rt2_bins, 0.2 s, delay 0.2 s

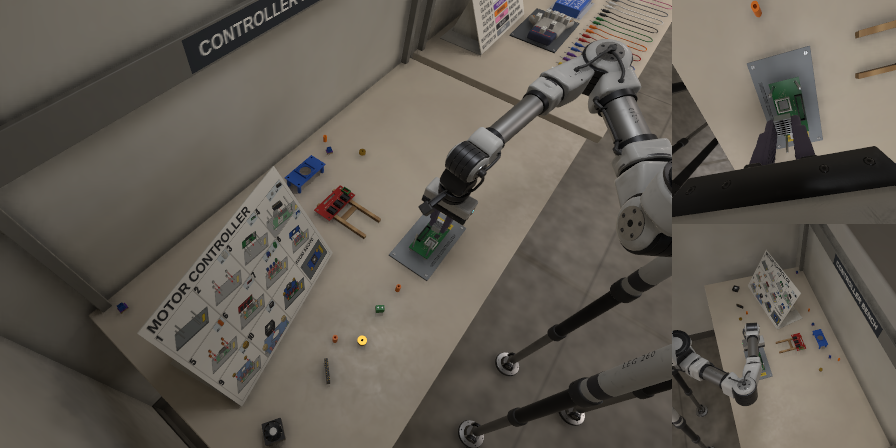R 580 61 112, 0 0 -100, 100 -3 0, 21. Base. Camera 460 652 900, 33 -45 -83, -78 -62 2

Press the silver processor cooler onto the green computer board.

0 128 128 114 128 128 128 255 128 128 128
